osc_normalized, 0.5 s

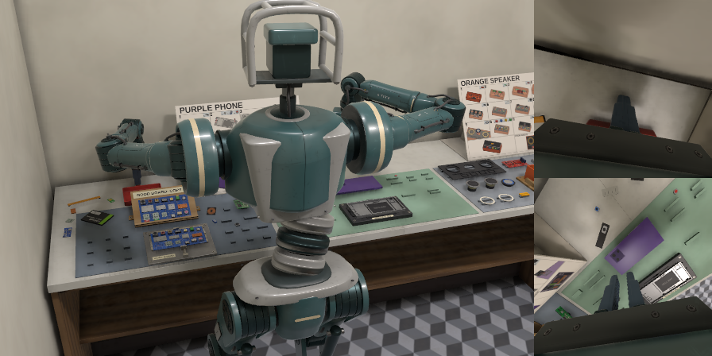R 401 -329 160, 1 1 -100, -49 -87 -1, 15. L 621 333 11, 16 0 -99, 0 -100 0, 0. Base. Camera -1134 382 953, 84 -24 -48, -27 -96 1

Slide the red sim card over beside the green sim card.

[0.000, 0.000, 0.000, 0.000, 0.000, 0.000, 0.73, -0.006, 0.199, 0.001, -0.008, -0.006, 0.095, 1.00, 0.000, 0.000, 0.000]
